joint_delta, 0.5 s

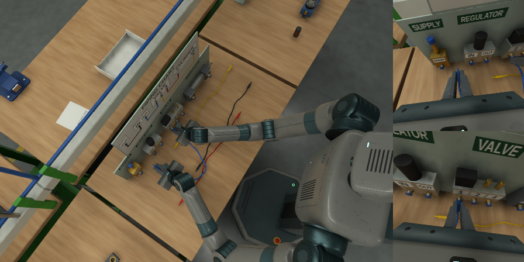R joints 24 1 -29 86 -12 -78 41, 715 -108 73, 60 -13 -79, -21 -98 1, 11. L joints 26 17 -39 95 9 -66 30, 720 110 106, 69 -14 -71, -20 -98 0, 11. Torso joints 928. Base. Camera 397 246 1467, 15 -27 -95, -93 -37 -4

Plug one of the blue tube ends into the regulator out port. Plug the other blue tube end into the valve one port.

R483503496524486505506495 L498501500506499497501495 B501500500
